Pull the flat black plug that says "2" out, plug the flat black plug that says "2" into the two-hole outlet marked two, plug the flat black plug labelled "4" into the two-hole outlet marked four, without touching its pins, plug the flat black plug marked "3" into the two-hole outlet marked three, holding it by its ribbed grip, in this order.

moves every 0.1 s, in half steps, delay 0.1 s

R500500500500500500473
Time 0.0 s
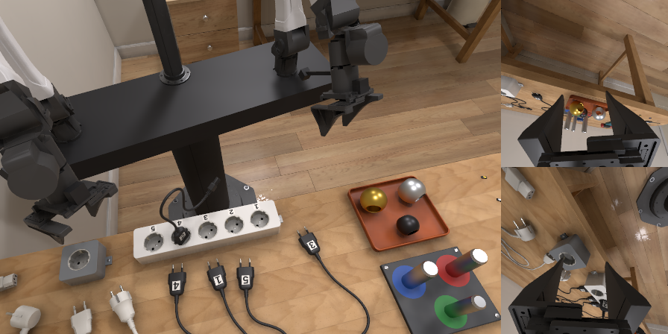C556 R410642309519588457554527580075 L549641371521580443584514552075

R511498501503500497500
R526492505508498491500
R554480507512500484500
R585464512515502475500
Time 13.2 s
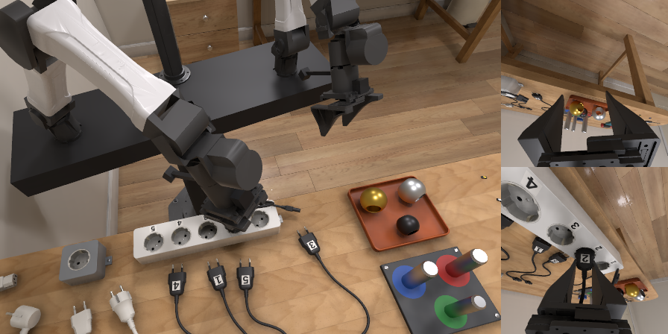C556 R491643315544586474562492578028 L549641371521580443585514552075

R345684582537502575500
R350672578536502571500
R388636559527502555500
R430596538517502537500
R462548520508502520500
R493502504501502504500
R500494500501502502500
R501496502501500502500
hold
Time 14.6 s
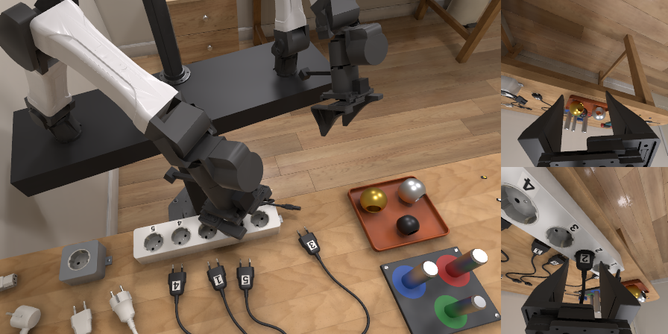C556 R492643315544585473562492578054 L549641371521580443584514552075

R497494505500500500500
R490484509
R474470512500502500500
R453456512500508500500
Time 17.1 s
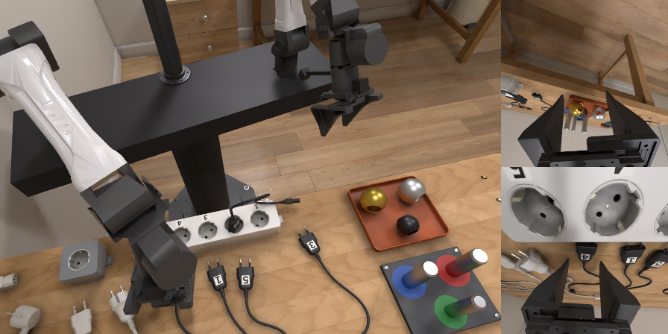C556 R462653282508588453599490498054 L549641371521580443584514552075

R494530495
R491528498
hold
hold
R490526501501504504460 L500500500500500500460
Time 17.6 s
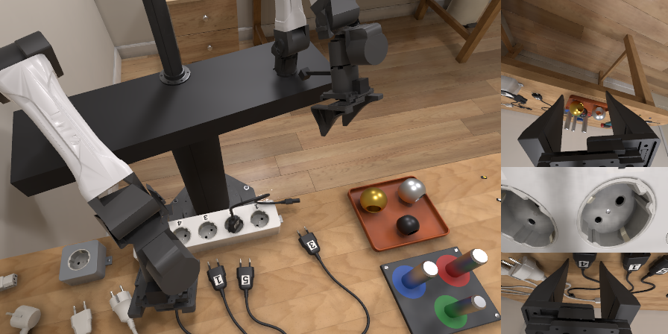C556 R463656281508587452599489497054 L549641371521580443584514552075

R490526501501504504460 L500500500500500500460
R490526501503502503460 L500500500500500500460
R490526501 L500500500500500500466
hold
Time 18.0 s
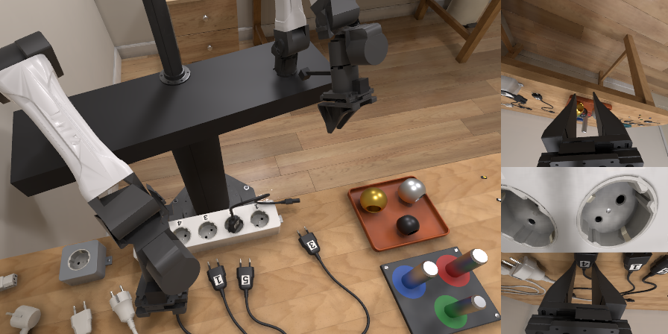C556 R463656281507587452599490497027 L549641371521580443585514552012

L500500500
R495510504501500502500
R500484508498500501500
R503452510491500498500
R504416507479500494500
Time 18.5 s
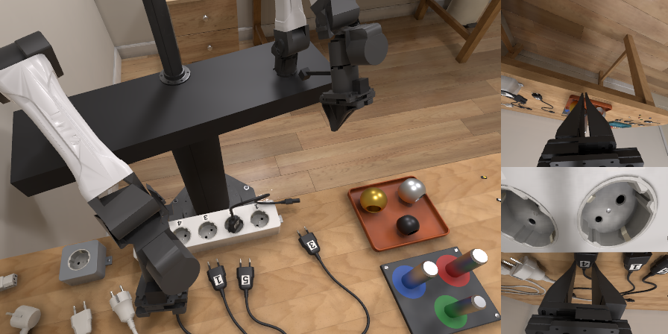C556 R463654282507587451599490497027 L549641371521580443585514552003

R507378508464500492500
R508350512452500492500
R505344517448498493500 L494490495498504501500
R500358521452494492500 L483474491494512502500
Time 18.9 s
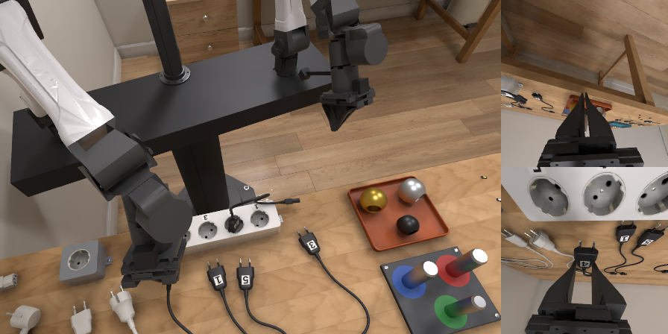C556 R463633284510574434599486500027 L549641371521580443585514551003

R499386523462484493500 L466452477489528503500
R501414523476470490500 L446430458481548506500
R507434523486456489500 L430416446476562509500
R519446530494442487500 L416410444475570514500
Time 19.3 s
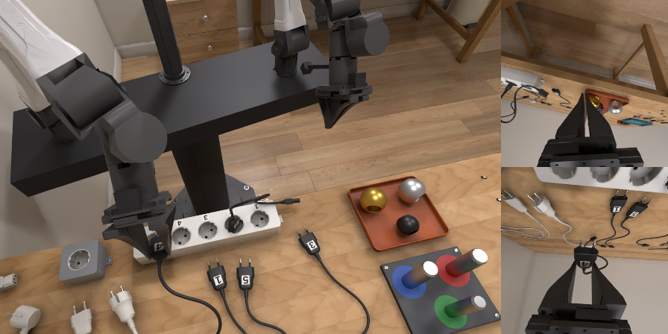C556 R464613290528559424596482522027 L539631364500574433594522525003

R517456530498438488500 L408406444474574516500
R510462533501438489500 L402404444472578517500
R507466531502438491500 L400408446472576517500
R513468530503438489500 L399414449474576516500
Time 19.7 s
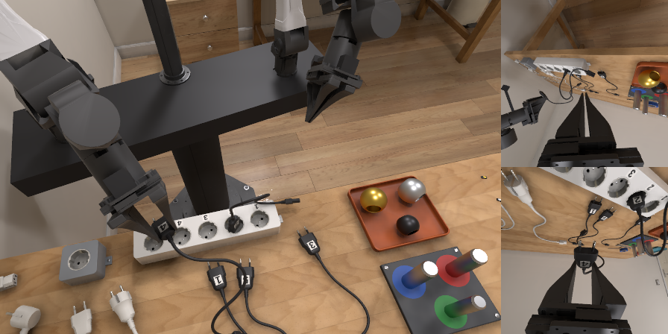C556 R466609295556558441581477554027 L524615354464560429593531479003

R515470529505436488500 L398420445472578517500
R518462526502438485500 L398428445472578519500
R520460523501438483500 L398440445472576519500
R518470524502438485500 L402458446472572519500
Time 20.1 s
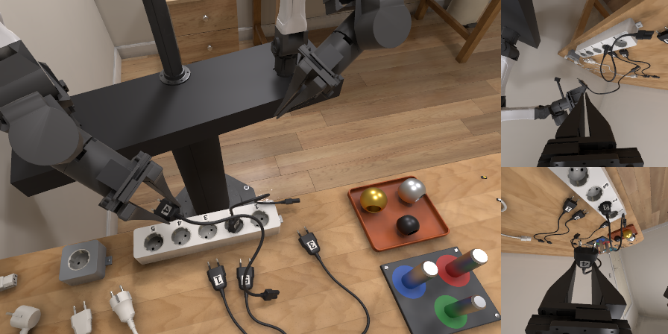C556 R469604302579555472549470582027 L505600342425540447565531431003

R512476528504436486500 L410478437475564516500
R511478530504438484500 L419494424479550513500
R511476528504440484500 L429508417486532508500
R510476526504444484500 L439518420495514504500
